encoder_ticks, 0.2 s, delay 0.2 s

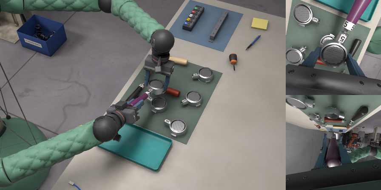R joints 76 20 -77 79 -52 41 -77, 889 202 162, -1 94 -33, -94 -12 -33, 29. L joints 72 47 -59 85 86 -98 136, 887 348 124, 0 -22 -98, -98 -20 4, 69. Torso joints 622. Camera 1434 -529 1291, -37 53 -77, 84 54 -3
2914,2278,1174,2952,1455,2514,1166,29,2863,2587,1373,3016,3026,933,3597,69,622

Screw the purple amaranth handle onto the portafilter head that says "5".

2993,2289,1051,2956,1604,2451,1715,18,2863,2587,1374,3017,3027,933,3595,59,622
